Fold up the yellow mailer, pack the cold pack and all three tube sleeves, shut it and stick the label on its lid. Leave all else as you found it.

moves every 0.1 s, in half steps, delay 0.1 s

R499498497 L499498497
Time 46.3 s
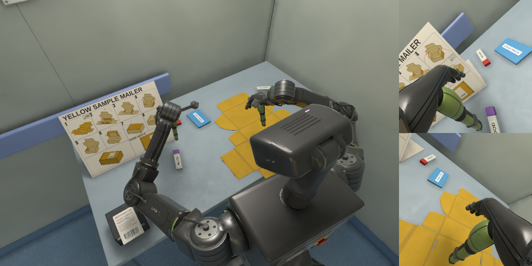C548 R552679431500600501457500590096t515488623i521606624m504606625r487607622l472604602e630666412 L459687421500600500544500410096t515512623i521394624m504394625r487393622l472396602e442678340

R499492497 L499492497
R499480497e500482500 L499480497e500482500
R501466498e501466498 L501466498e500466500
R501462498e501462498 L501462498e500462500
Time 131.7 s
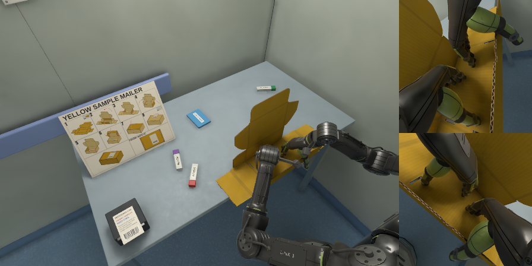C548 R594718397515598484434522572096t516492623i521604625m504604626r487607621l472604602e669703382 L566720394499600501463500407088t515505624i521402626m505401625r487401622l472402606e534696305

hold
Rm501515497 Lt500501500
Rm501516497
Lm501508502
Rm501517497
R499530504
Lm501507502
Rm502518496
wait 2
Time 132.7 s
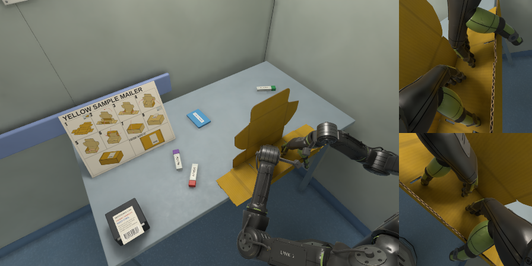C548 R594718397515598484434522572096t516492623i521604625m504606625r487607621l472604602e669703382 L566720394499600501463501407089t515505624i521402626m504402626r487401622l472402606e534695305

Rm501517497 Lm501507501
Rm501516497 Lt500499500
hold
Rm501515497
hold
Lm501506501
hold
Rm500514497
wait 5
Rm500513498
hold
hold
hold
hold
Rm501513498
hold
Rm501512498 Lm501506502
L498516496t500496500i500504500m501509501r500505500l500504502
L484492488491498499500t500495500m500506500l500505502
L467464477493494495500i500504500m500505500r500505500
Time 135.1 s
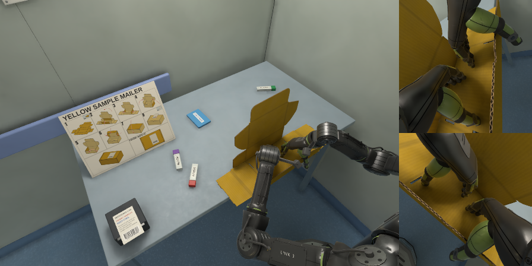C548 R594718397515598484434522571096t515492623i521604625m504607625r487607621l472604602e669703382 L566720394499600500462500407084t515502625i521404626m504402625r488404622l472405607e533695304

Rm500512498 L457452477500486486500t500496500i500504500m500504500r500504500
L456464479503478478500t500485501i500507501m500504500
L458476480506476475500t500498500i500502500m500502500
L460478481509474474500t501488500i500506500m500504500
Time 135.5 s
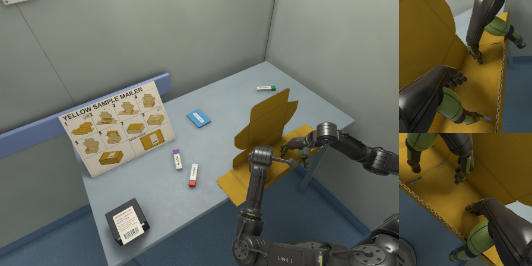C548 R594718397515598484434522571096t515492623i521604625m504607625r487607621l472604602e669703382 L558712388511599502474505403066t515492625i521411626m504410625r488408622l472407608e528694296

L461480479509474474500t500506499i500498499m500499500
Rm500511498 L461480479509474474500
L460480481509474474500
Rt501500500 L460480481507474473500
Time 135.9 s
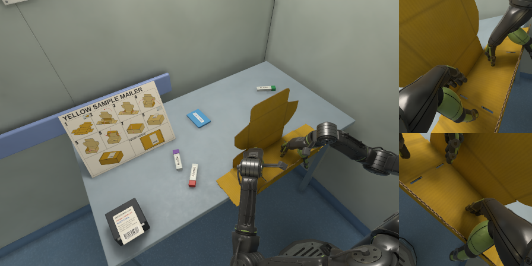C548 R594718397515598484433522571096t515492623i521604625m504607625r487607621l472604602e669703382 L550707383528595513495515401071t515496624i521410625m504409625r488409622l472407608e526696284

L462482478506474475500
L464486474507474476500
L468490470509474474500
L468492465509474474500
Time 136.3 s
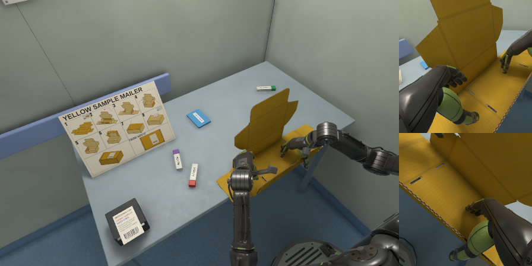C548 R594718397515598484433522571096t516492623i521604625m504607625r487607621l472604602e669703382 L543703378542587526518520404073t515497624i521409625m504409625r488409622l472407608e527698272

Rm500510499 L471494462509474474500
L473498461509474474500
L483500461509474474500
L495502462509474474500
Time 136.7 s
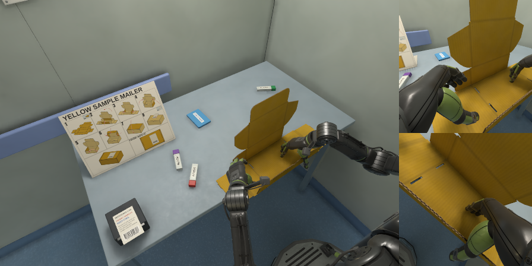C548 R594718397515598484433522571096t516492623i521604625m504607625r487607621l472604602e669703382 L537701369551576541540521411073t515497624i521409625m504409625r488409622l472407608e531699257

Rm501510499 L506504460507474476500
L513506458507474473500e562528441
L516506457509474474500
L518508461509476474500
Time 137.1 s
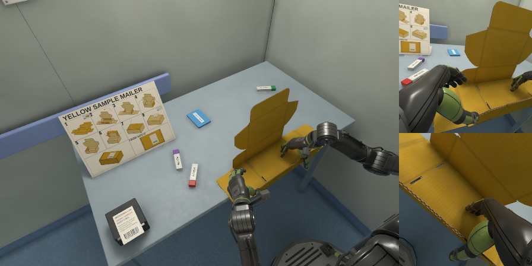C548 R594718397515598484433522571096t516492623i521604625m504607625r487607621l472604602e669703382 L539701360554562556561517422073t515497624i521409625m504409625r488409622l472407608e544705244

Rm501509499 L520520490507488476500
L521536522506502477500
L521546540506510477500
L518546540506510477500
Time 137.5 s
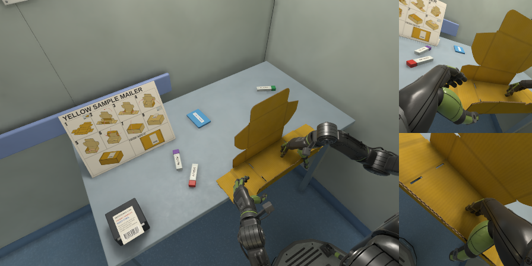C548 R594718397515598484434522571096t516492623i521604625m504607625r487607621l472604602e669703382 L544706359561548563568510427073t515497624i521409625m504409625r488409622l472407608e552709243

Rm500509499 L502530553502512484500
L484514567496516492500
L484504577493520495500
L499504578492520494500
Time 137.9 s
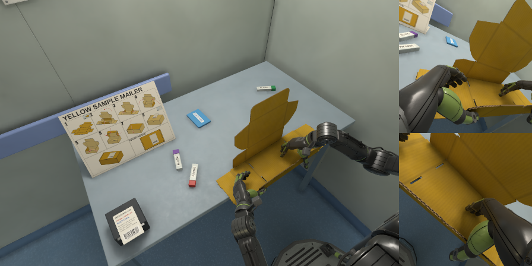C548 R594718397515598484434522571096t516492623i521604625m504607625r487607621l472604602e669703382 L544711371572541556560504420074t515498624i521409625m504409625r488409622l472407608e545710257

L522502572492514497500
Rm501509499 L544502563496506499500t501497500
L559502552t501497501
L561502541
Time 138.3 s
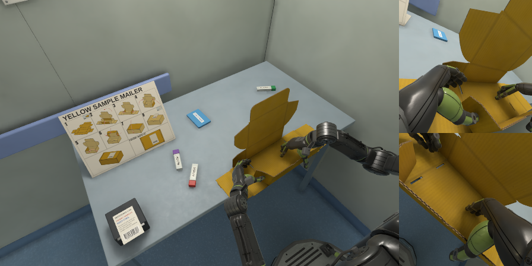C548 R594718397515598484434522572096t516492623i521604625m504607625r487607621l472604602e669703382 L550711384578541547552499415074t514498624i521409625m504409625r488409622l472407608e544712271

Rt499500500 L529500518
L486500495
Rm501508499 L449502471t501501500
L431504456
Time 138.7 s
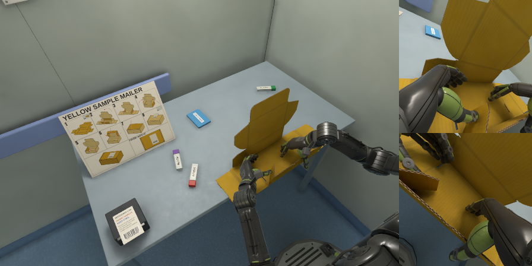C548 R594718397515598484434522572096t515492623i521604625m504607625r487607621l472604602e669703382 L553711386577541548553499415071t515495625i521409625m504409625r488409622l472407608e543712270

L417500458t500502499
L409496469
L406496484
Rm501507500 L406500497
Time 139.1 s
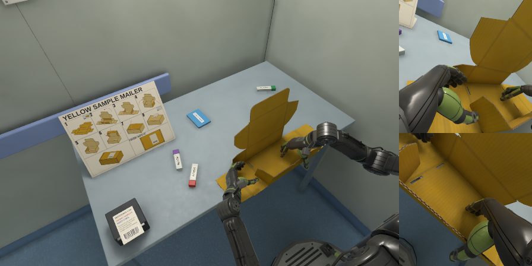C548 R594718397515598484434522572096t515492623i521604625m504607625r487607621l472604602e669703382 L535710377577541548553499415073t515497624i521409625m504409625r488409622l472407608e537707265

L422500530
Rt501500500 L446500562
L504502574
L555500564499502502500
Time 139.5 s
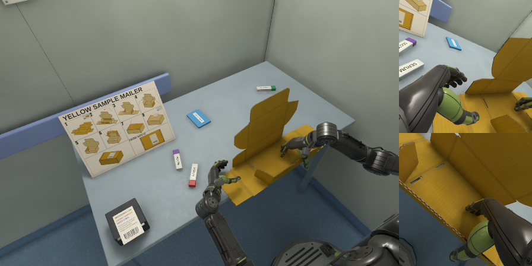C548 R594718397515598484434522572096t515492623i521604625m504607625r487607621l472604602e669703382 L521710385578541548553499415073t515497624i521409625m504409625r488409622l472407608e534704278

L569498520496510499500
L557496475492518494500
L553498454492520494500
L557500457493516495500
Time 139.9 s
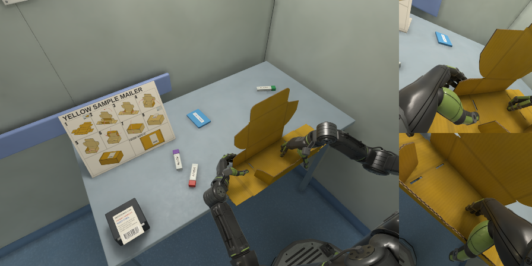C548 R594718397515598484434522572096t516492623i521604625m504606625r487607621l472604602e669703382 L534710385582541539545495411074t515497624i521408625m504409625r488409622l472407608e535705276

Rm501507499 L567500482495510497500i500502501
L571500507497506498500i500504501
Rm501507499 L571500531
Rt499501500 L560502543i500504500
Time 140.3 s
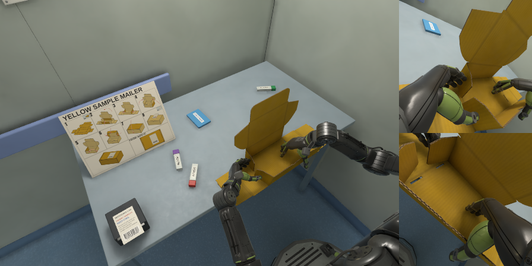C548 R594718397515598484434522572096t516492623i521604625m504607625r487607621l472604602e669703382 L548709382585540533539492408073t515497624i521409626m504409625r488409622l472407608e538708274

L519502518502496501500
L473502483503492502500
L447504460503490502500t501500501i501499500
L450502460502490504500t500495501i501503500m500505500r500505500l500505501
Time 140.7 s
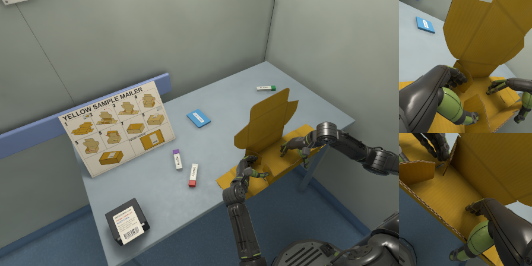C548 R594718397515598484434522572096t515492623i521604625m504607625r487607621l472604602e669703382 L550710382584541536542494410072t515497624i521412626m504409625r488409622l472407608e538708271

Rm501506500 L470500481499490512500i500503500
L494496505494490518500r500504500
Rt501501500 L503496512495494514500t500502500m500501500
Lt500494500i500505500m500502500
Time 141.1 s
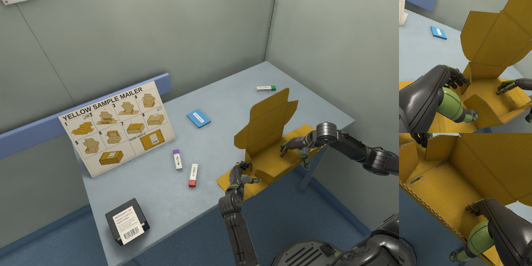C548 R594718397515598484434522572096t515491623i521604625m504607625r487607621l472604602e669703382 L545709379577549542549497413064t515493625i521415625m504414625r488414622l472412609e536706267

L499502504499500502500t501482498i500510499m500505499
Rm501506501 Lt502469495i500516498m500509498
Lt500506500i500495500m500498500
hold
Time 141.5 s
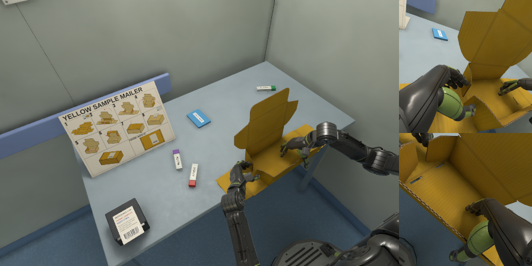C548 R594718397515598484434522572096t516492623i521604625m504607625r487607621l472604602e669703382 L544709379576550542550497413033t516471622i521427624m504420624r488414622l472412609e536706267

Rm501506500
L501502506
L501504508
hold
